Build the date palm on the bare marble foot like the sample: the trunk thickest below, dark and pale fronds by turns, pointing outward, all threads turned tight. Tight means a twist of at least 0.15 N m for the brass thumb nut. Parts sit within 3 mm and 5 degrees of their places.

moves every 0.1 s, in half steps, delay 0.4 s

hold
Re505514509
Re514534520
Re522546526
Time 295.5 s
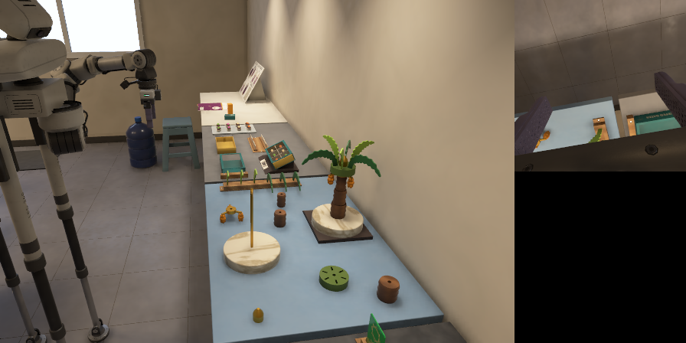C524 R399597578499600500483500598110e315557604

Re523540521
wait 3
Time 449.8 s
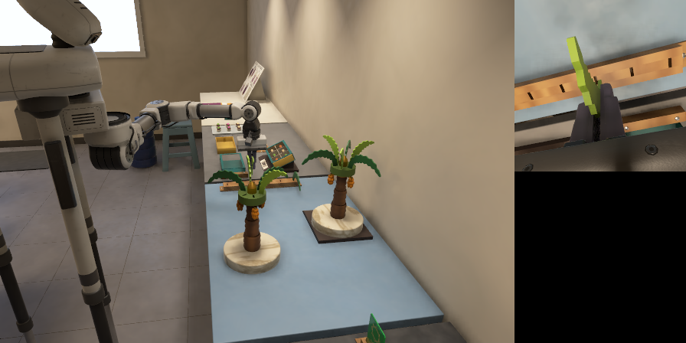C524 R493640573501600501401501489003e405590587

R447426398498528501500e488430485
R454426393499530503500e503442486
R459428391499530503500
R469430388498530501500
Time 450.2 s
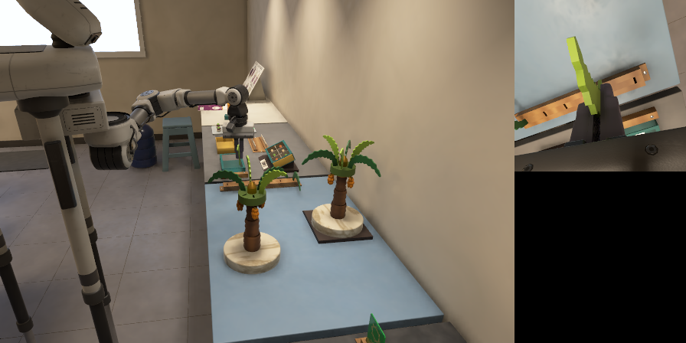C524 R482622555501600501400501505003e399581587

R478430384498532501500
R490432382498532501500
R502434380498530501500e595462462
R514438377498530501500e605460450
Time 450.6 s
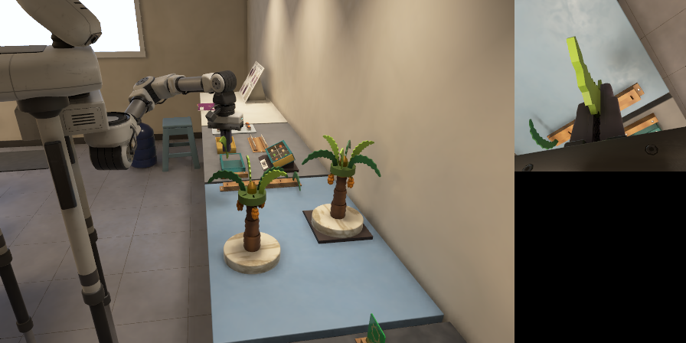C524 R473607534500600501403500526003e399568584

R525442378498530501500e602452436
R535450378498528501500e600450424
R542460379499526498500e608470419
R548478384499524498500e620504416
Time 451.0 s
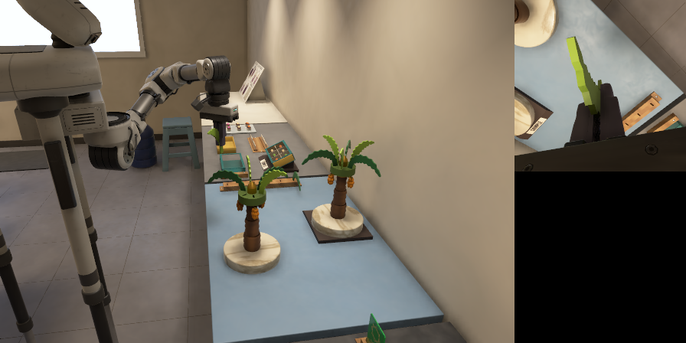C524 R471593510500600501412500547003e413559578

R550496389500522500500e613518415
R550526405498518501500
R542550424499516498500
R530574450499514498500
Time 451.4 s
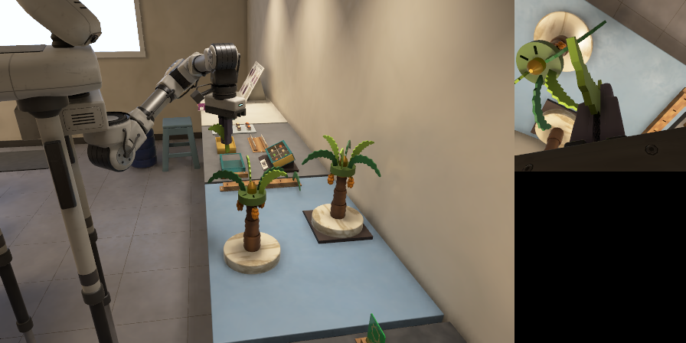C524 R479583485500600500423500563003e435550563

R522582468499510498500
R513568482499506498500
R504544492499504498500
R500522500
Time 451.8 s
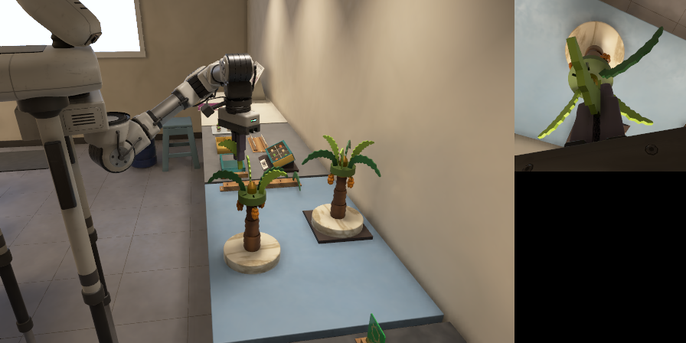C524 R489590466500600500432500573003e455553547

R501508502
hold
hold
hold
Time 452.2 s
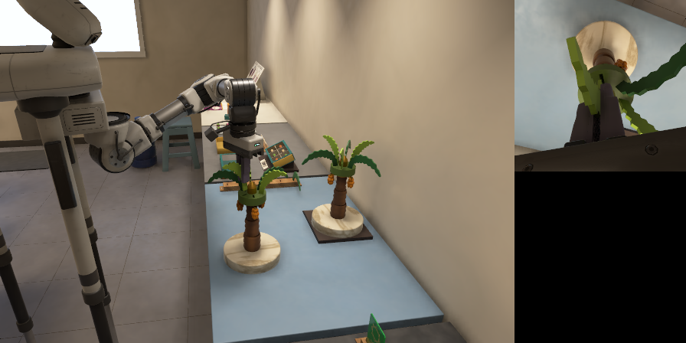C524 R491602463501600500435500576003e460559546

R500504500499500503500
R500510500499502503500
R501512502
R499512503498502501500
R498512501
